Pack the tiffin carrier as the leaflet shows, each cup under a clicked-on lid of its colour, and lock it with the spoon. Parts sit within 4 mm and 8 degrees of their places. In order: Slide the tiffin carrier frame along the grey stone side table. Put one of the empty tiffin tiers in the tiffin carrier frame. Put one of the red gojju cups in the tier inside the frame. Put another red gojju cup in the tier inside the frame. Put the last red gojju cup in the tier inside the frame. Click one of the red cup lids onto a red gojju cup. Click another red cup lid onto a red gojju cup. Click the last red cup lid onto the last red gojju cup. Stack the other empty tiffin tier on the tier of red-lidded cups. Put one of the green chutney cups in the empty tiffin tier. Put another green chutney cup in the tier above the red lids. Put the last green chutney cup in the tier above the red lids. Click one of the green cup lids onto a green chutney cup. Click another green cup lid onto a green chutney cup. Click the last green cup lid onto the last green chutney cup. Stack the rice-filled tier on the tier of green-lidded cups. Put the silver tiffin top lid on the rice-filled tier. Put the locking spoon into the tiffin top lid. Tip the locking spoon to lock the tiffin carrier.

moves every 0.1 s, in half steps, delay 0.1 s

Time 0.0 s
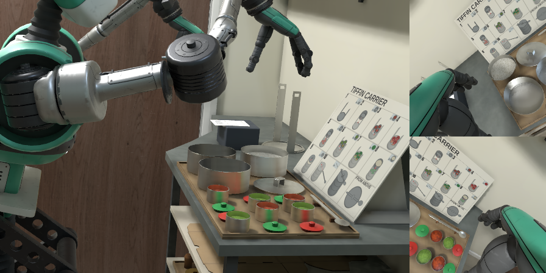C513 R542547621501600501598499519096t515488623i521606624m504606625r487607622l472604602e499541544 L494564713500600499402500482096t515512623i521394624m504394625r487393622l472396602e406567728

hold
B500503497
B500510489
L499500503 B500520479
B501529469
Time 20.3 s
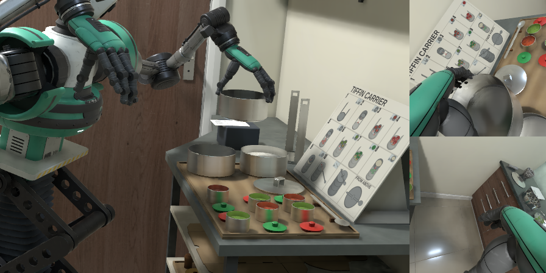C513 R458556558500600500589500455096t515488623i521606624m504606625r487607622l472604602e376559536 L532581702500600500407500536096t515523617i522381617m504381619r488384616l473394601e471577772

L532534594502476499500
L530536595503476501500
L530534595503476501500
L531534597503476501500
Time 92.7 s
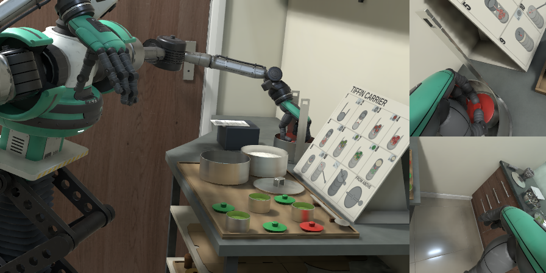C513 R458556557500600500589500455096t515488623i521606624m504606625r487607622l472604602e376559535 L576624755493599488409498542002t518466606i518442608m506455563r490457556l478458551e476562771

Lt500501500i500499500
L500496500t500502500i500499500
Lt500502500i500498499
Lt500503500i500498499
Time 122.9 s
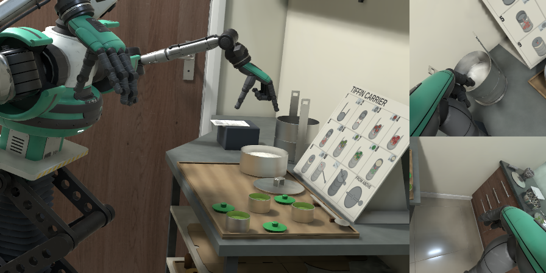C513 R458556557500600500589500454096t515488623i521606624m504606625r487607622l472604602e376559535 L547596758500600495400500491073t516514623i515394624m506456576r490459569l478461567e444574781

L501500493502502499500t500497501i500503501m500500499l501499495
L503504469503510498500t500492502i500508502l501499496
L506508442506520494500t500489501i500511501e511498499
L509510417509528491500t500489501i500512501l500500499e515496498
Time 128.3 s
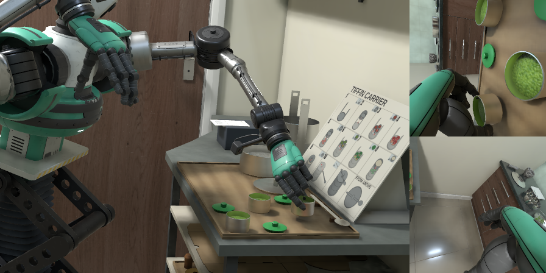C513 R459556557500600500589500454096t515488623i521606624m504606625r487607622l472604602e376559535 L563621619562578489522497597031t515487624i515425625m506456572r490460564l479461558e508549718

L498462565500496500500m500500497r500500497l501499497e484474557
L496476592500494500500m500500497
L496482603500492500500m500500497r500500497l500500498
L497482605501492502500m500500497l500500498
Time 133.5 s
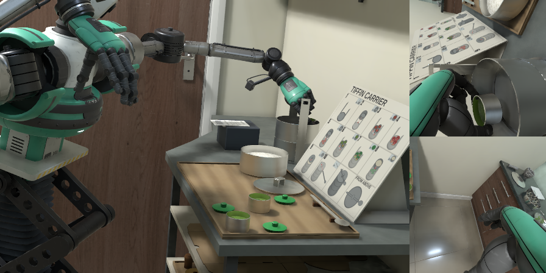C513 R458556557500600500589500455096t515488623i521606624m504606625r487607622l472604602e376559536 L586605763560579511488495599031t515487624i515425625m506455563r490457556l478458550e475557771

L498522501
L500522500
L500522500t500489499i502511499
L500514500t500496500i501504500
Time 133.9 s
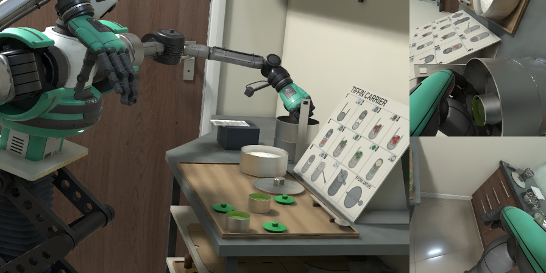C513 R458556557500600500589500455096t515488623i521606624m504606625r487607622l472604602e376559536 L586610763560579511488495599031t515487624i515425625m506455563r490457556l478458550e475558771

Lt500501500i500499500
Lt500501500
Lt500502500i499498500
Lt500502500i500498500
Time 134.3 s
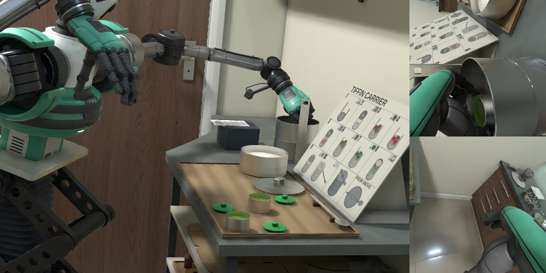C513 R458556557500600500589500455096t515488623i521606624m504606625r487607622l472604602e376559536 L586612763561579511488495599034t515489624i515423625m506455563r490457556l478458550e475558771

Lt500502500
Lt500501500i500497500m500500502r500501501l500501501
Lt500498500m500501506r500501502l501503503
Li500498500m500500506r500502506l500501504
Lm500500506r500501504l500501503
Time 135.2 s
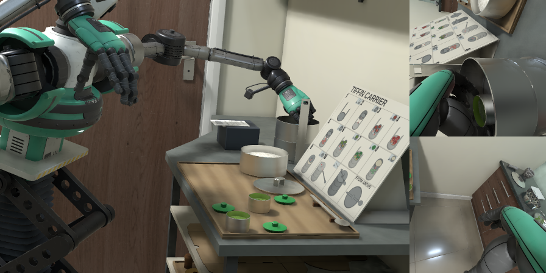C513 R458556557500600500589500455096t515488623i521606624m504606625r487607622l472604602e376559536 L586611763560579511488495599036t515489624i515419625m506456573r490461563l479461558e475558771

L497450499m500500501r500500502l500500501
L493438499r500500502
L484438500
L451458495r500499501
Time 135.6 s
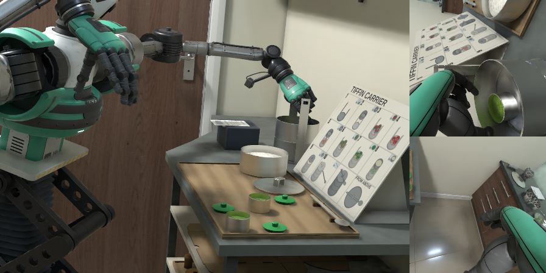C513 R458556557500600500589500454096t515488623i521606624m504606625r487607622l472604602e376559536 L585601763561579511488495599039t515490624i515416625m506457574r490461565l479461560e474557772

L417478491
L396490490498500501500
L394494479497500504500t500503500i500497500
L419500449498498508500t500504500i500496500
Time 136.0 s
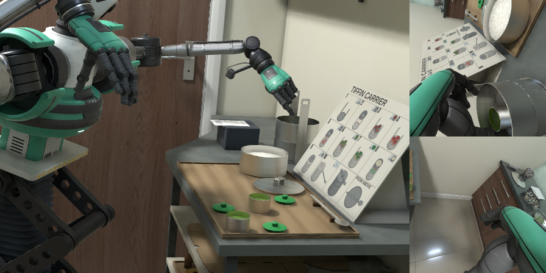C513 R458556557500600500589500455096t515488623i521606624m504606625r487607622l472604602e376559536 L567596761561579511487496599039t515491624i515416625m506457574r490460566l479461560e458564779

L447508417495496516500
L471512399493494520500
L483514392494492522500
L487514390494492522500
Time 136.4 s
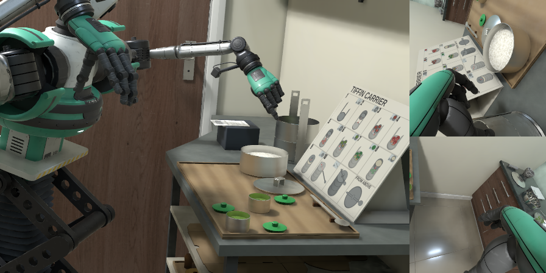C513 R458556557500600500589500454096t515488623i521606624m504606625r487607622l472604602e376559536 L557598743551585511484497599045t515494624i515413625m506457574r490460566l479461560e450567781

L487514390492492523500
L488514392492492523500
L490514391492492523500
L490514391492492523500
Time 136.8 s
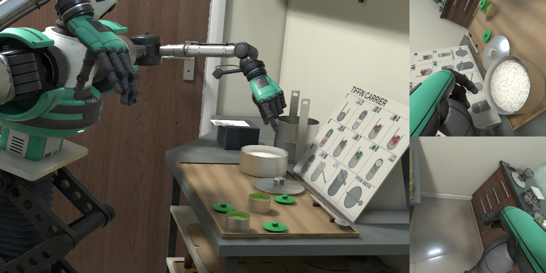C513 R458556557500600500589500455096t515488623i521606624m504606625r487607622l472604602e376559536 L553602719535593509478499597045t515494624i515413625m506457574r490460566l479461560e459562779

L488514392491492521500
Re501500502 L488514392491490521500e560470469
L488514392491490521500e563466465
L490512391491492521500
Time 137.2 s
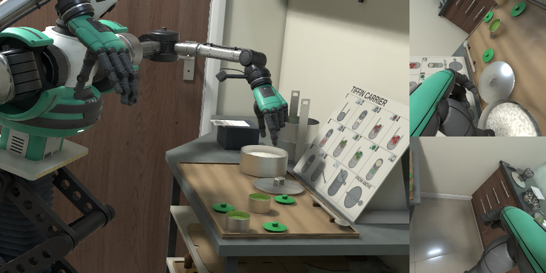C513 R458556557500600500589500454096t515488623i521606624m504606625r487607622l472604602e376559535 L550605695519598506471500596045t515494624i515413625m506457574r490460566l479461560e472557773

L488518392492492523500
L490514391492492523500
L488516392491492521500
L488516392491490521500e557482434
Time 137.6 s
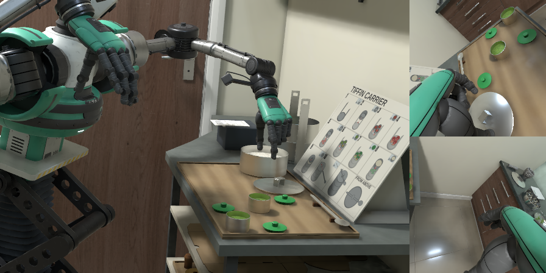C513 R458556557500600500589500454096t515488623i521606624m504606625r487607622l472604602e376559535 L547609672501600501465499594045t515494624i515413625m506457574r490460566l479461560e486552762

L489516394493490520500e554486429
L491514393493492520500e549492427
L489516394491492521500e546498422
L490514400492492518500
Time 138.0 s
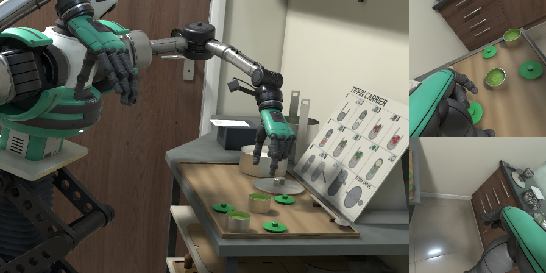C513 R458556557500600500589500454096t515488623i521606624m504606625r487607622l472604602e376559535 L544613648485599496460498591045t515494624i515413625m506457574r490460566l479461560e498549746

L491514411493494516500
L493510430495494512500
L494506453498496508500
L498502476497498504500
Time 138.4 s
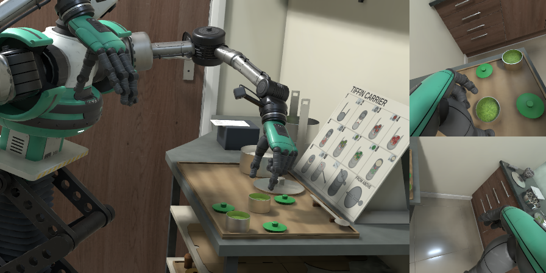C513 R458557557500600500589500454096t515488623i521606624m504606625r487607622l472604602e376559535 L541615630474596491455496589045t515494624i515413625m506457574r490460566l479461560e505550731

hold
hold
hold
L501518502
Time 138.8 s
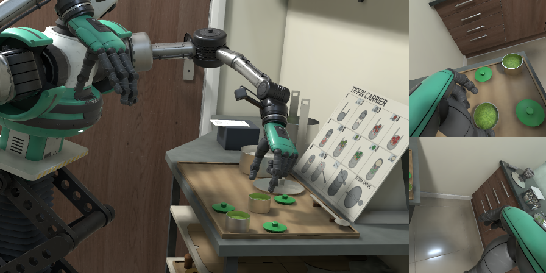C513 R458556557500600500589500455096t515488623i521606624m504606625r487607622l472604602e376559535 L541615628473596490455497589045t515494624i515413625m506457574r490460566l479461560e506551729

L502538503e503512496
L502544503
L501534502t500497500i500503500
L498524501t500495500i500505500
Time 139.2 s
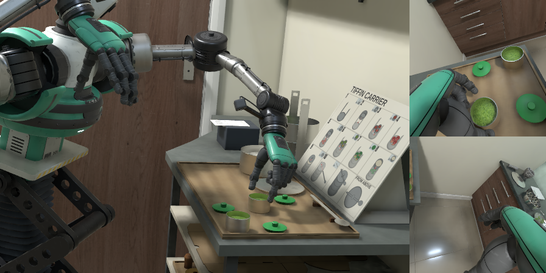C513 R458556557500600500589500454096t515488623i521606624m504606625r487607622l472604602e376559535 L541623629473596490455497589045t515494624i515413625m506457574r490460566l479461560e506553728

L498514501i500505500
L500506500t500496500i500505500
Lt500496500i500505500
Li500505500
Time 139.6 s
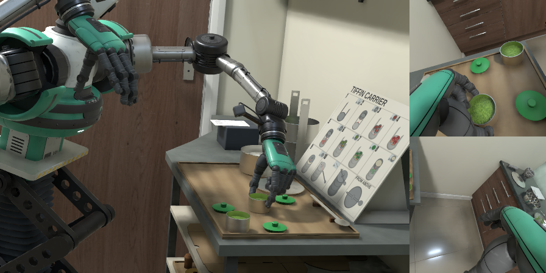C513 R458556557500600500589500454096t515488623i521606624m504606625r487607622l472604602e376559535 L541626629473596490455497589036t515489624i515419625m506457574r490460566l479461560e507555728

Lt500497500i500505500
Lt500497500i500505500
Lt500499500i500501500
Lt501494499i501506499m500500499r500500499l500500499
Lt501488498i502511498m500500497r500500497l500500497
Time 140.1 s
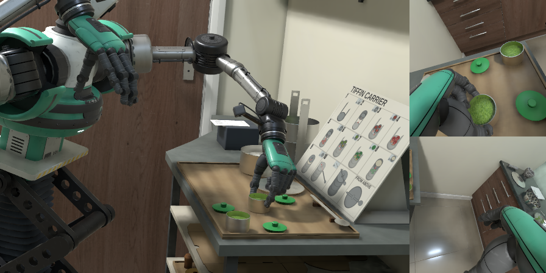C513 R458556557500600500589500454096t515488623i521606624m504606625r487607622l472604602e376559535 L541625629473596490455497589032t515487625i515422626m506457574r490460566l479461560e507555728

L500496500t501485498i502514498l501500497
L500474500m500500497r500500497
L499450503t501485498i501515497m500500497r500500497l501499498
L500438516500498500500m500500497l500500498e489468522
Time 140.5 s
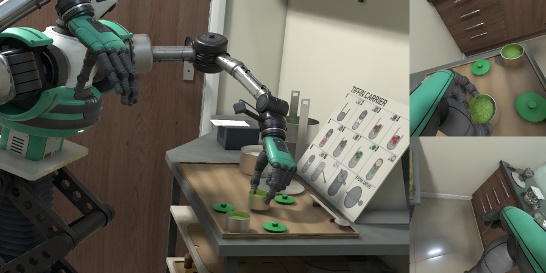C513 R459557557500600500589500454096t515488623i521606624m504606625r487607622l472604602e376559535 L541622629474596490455497589030t515485624i516424625m506457570r490460563l479461557e507555728

L501440531500494500500m500500497r500500497l500500498e485468534
L505446562500490500500i501515498m500500497r500500497l500500498e475474558
L508456587500488500500e466482574
L510466604500486500500m500500497r500499497l500499498
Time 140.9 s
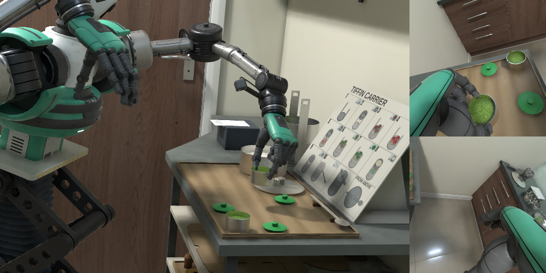C513 R458557557500600501589500455096t515488623i521606624m504606625r487607622l472604602e376559535 L542610638475596488450497587030t515485624i515424625m506456567r490460559l479460554e503548736

L509474607501484502500
L509482607501482502500
L510486609500482500500m500499498r499499499l500499499
L510488609501484502500e445512565
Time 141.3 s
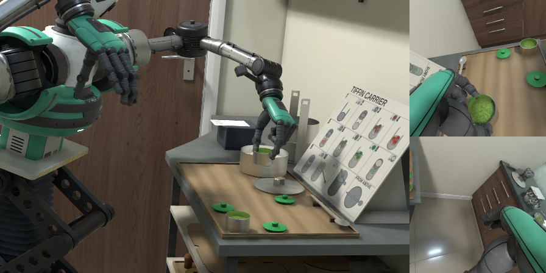C513 R458557557500600501589500455096t515488623i521606624m504606625r487607622l472604602e376559536 L545605661476596485439498580030t515485624i515424625m506456564r490459557l479459552e493549754

L510488609501484502500e444514559
L510488609501484502500m500499500r500498499e442518553
L510490611501482502500
L511488611500482500500
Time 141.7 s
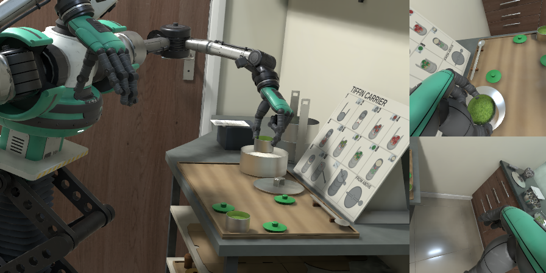C513 R458556557500600501589500454096t515488623i521606624m504606625r487607622l472604602e376559535 L547602685478596482430497571031t515485624i515424625m506455563r490457556l478458551e480553767

L510488609500484500500
L510488609501484502500
L510488609501482502500
L510488609503482501500
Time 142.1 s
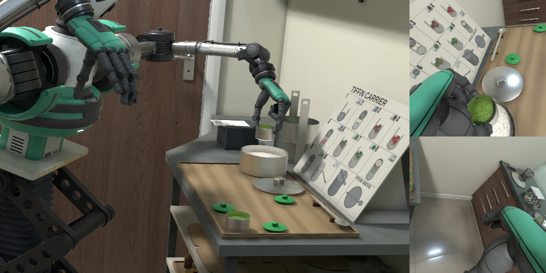C513 R458556557500600500589500455096t515488623i521606624m504606625r487607622l472604602e376559535 L550600708480596479421497561031t515485624i515424625m506455563r490457556l478458551e468558775

L509488607502484499500
L511488606500484500500
L512488608501482502500e476514506
L510486609501482502500e481514504
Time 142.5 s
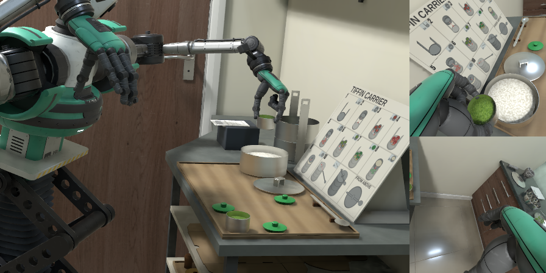C513 R458556557500600500589500454096t515488623i521606624m504606625r487607622l472604602e376559535 L552597731483596476414497550031t515485624i515424625m506455563r490457556l478458551e460561778

L508486605500484500500e488510502
L509486598500486500500e494504501
L508488587500488500500
L506490568503490501500
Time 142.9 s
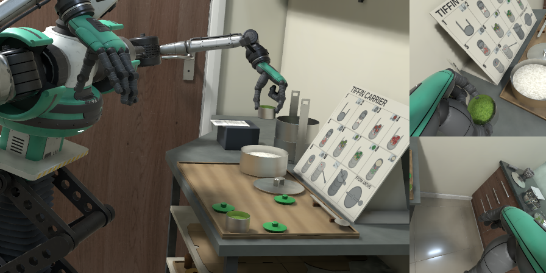C513 R458556557500600500589500455096t515488623i521606624m504606625r487607622l472604602e376559535 L554594754486596474408497540031t515485624i515424625m506455563r490457556l478458551e457564779

L506492547503494501500
L504496523
L501496506500498500500
L500498500
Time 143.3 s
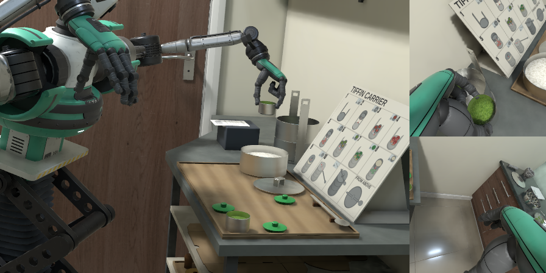C513 R458556557500600500589500454096t515488623i521606624m504606625r487607622l472604602e376559535 L555593762487596474407497536031t515485624i515424625m506455563r490457556l478458551e458563779

hold
L503500498
L520498495500498500500
L541498491500496500500
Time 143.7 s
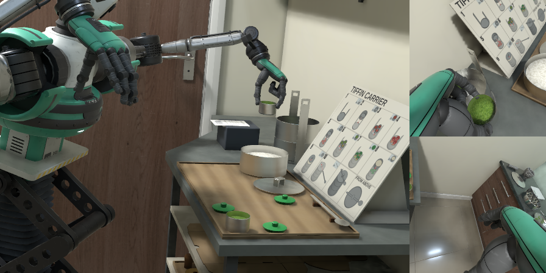C513 R458556557500600500589500454096t515488623i521606624m504606625r487607622l472604602e376559535 L556593762487596474407497535031t515485624i515424625m506455563r490457556l478458551e458563779

L550500486500494500500
L550500486
L548498487
L548498487
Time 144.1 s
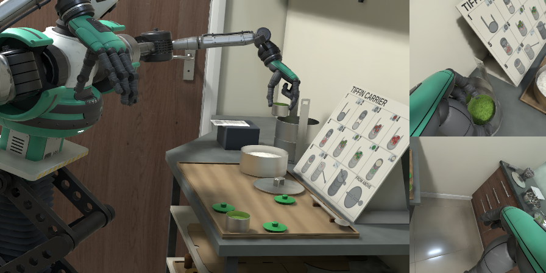C513 R458556557500600500589500455096t515488623i521606624m504606625r487607622l472604602e376559535 L566593759487596474406496533031t515485624i515424625m506455563r490457556l478458551e466559776

L548500487
L543504487
L529516491e524488486
L513528495
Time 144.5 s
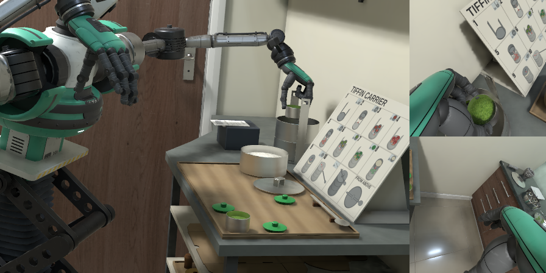C513 R458556557500600500589500454096t515488623i521606624m504606625r487607622l472604602e376559535 L576594756487596474406496533031t515485624i515424625m506455563r490457556l478458551e476555770

L501532497
L497532499
L497518499
hold
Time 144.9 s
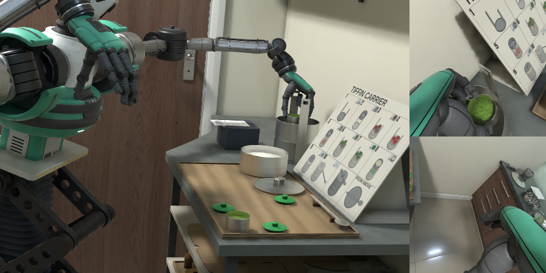C513 R458556557500600500589500455096t515488623i521606624m504606625r487607622l472604602e376559535 L577601756487596474406497533031t515485624i515424625m506455563r490457556l478458551e477555769

hold
hold
L500508500500496500500
L501518502498492501500
L499522503
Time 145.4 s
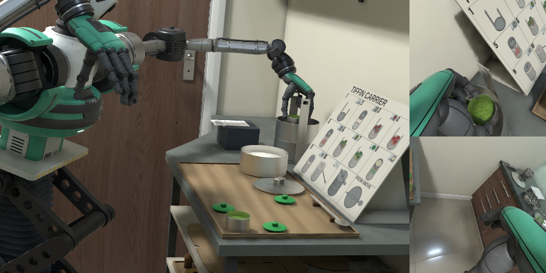C513 R458556557500600500589500454096t515488623i521606624m504606625r487607622l472604602e376559535 L577602756488596474405497532031t515485624i515424625m506455563r490457556l478458551e477555770

L498522501
L500522500
L500522500
L500522500
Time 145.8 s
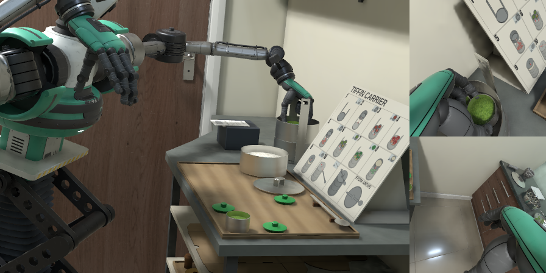C513 R458556557500600500589500454096t515488623i521606624m504606625r487607622l472604602e376559535 L577607756488595473405496529031t515485624i515424625m506455563r490457556l478458551e476557770

L500520500t500489499i502512498
L499512498t500496500i501504500
Lt500501500i500499500
Lt500501500
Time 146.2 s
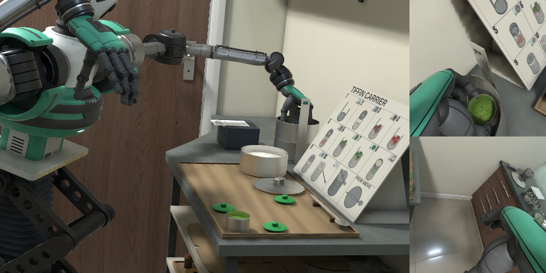C513 R458556557500600500589500455096t515488623i521606624m504606625r487607622l472604602e376559535 L577611756488595473405496530032t515486624i515424626m506455563r490457556l478458551e477558770

Lt500502500i499498500
Lt501502500i500498500
Lt501502500i500497500
Lt500501500i500497500m500501502r500501501l500501501
Lt500499500m500501505r500501502l500502504
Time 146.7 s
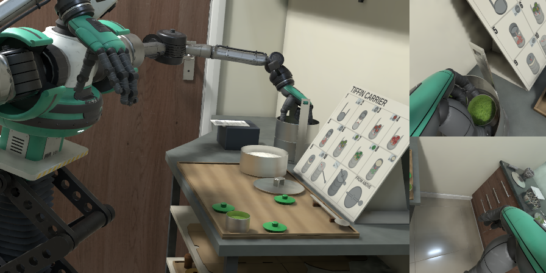C513 R458556557500600500589500455096t515488623i521606624m504606625r487607622l472604602e376559535 L577611756488595473405497529036t515489624i515420626m506455563r490457556l478458551e477558770

Lm500500506r500502506l500501503
Lm500500506r500501504l501502503
Lm500500505r500503504l501501504
Lm500501505r500502503l501501504
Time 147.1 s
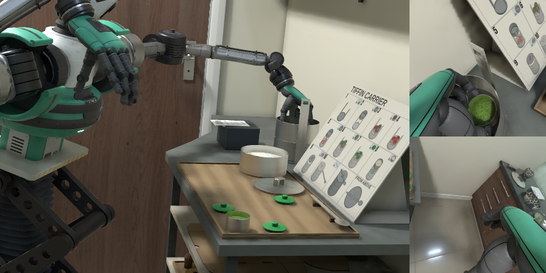C513 R458556557500600500589500454096t515488623i521606624m504606625r487607622l472604602e376559535 L577611756488595473404497529036t515488624i515418626m506455569r490459561l478460555e477558770

L500496500t500502500i501498500r500501503l500499503
L500476500l500500502
L498452501i500498500r500500502
L497438502r500500502
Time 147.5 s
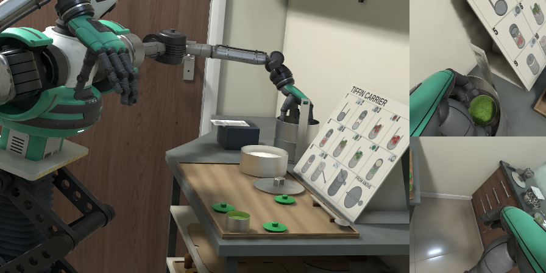C513 R458556557500600500589500454096t515488623i521606624m504606625r487607622l472604602e376559535 L577609756488595473404497529037t515489624i515417626m506456574r490461564l478461559e477557770

L488438502r500499501
L457456513r500499501
L423476522
L407490513502500499500
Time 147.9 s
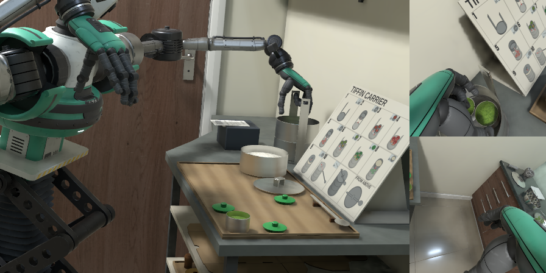C513 R459557557500600501589500454096t515488623i521606624m504606625r487607622l472604602e376559535 L573597757488596473404497529039t515490624i515416626m506456574r490460566l478461559e472557773

L407494490503500498500t499503500i500497500
L434502448506500499500t499504500i500496500e436538517
L464508410511500499500t500504500e469524506
L478512391512500498500e489512501
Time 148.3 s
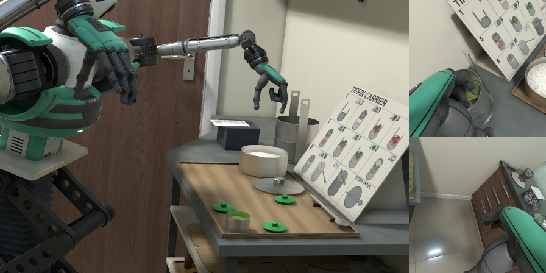C513 R458556558500600500589500455096t515488623i521606624m504606625r487607622l472604602e376559535 L555596755491596476404498528042t515492624i515414626m506456574r490460566l478461559e454565780

L480512390511500496500
L481514392511500496500
L481512392513502495500
L481512392513502495500
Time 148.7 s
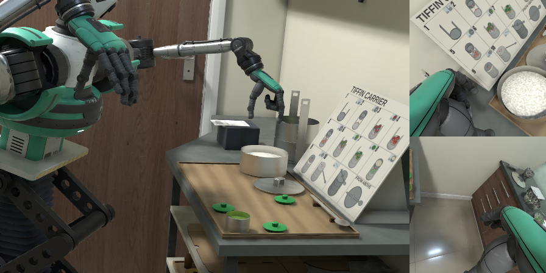C513 R458556557500600500589500455096t515488623i521606624m504606625r487607622l472604602e376559535 L551599731493599485404498528045t515494624i515412626m506456574r490460566l478461559e454565780

L482512391510500494500
L482512391510500494500
L481512392513500495500
L481512392513500495500
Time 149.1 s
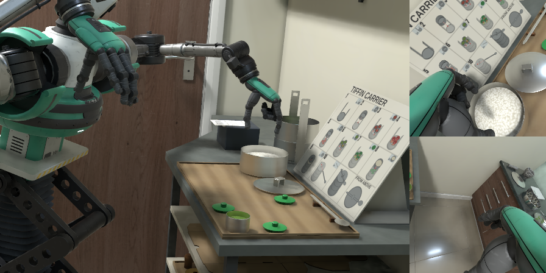C513 R458556557500600500589500454096t515488623i521606624m504606625r487607622l472604602e376559535 L547602708498600494404499529045t515494624i515412626m506456574r490460566l478461559e463561777

L481510392512500493500e580460455
L481512392512500493500e584456442
L481510392513498495500e587454426
L481512392511498496500e586460413
